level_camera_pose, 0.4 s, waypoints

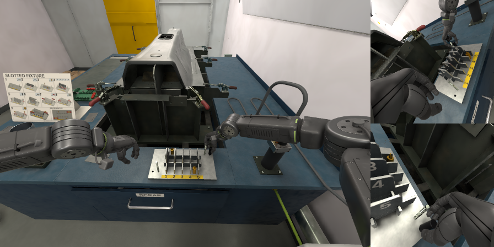R 120 532 438, -4 97 -23, -41 19 89, 23, tips 12 21 104, 20 58 105, 5 57 105, -8 34 55, -18 32 50. L -183 398 286, 0 100 0, -50 0 -87, 14, tips 12 -26 104, 19 -53 106, 5 -52 106, -8 -33 55, -18 -32 50. Base. Head 0 40. Camera 1333, 0 65 76, 100 0 0
R530633359496597477459519589023t500500500i500500500m500500500r500500500l500500500 L454599322500600500450500413014t500500500i500500500m500500500r500500500l500500500 B500500500 E500500

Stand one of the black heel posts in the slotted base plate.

R531633360493596474458521588024i500499500 E501500
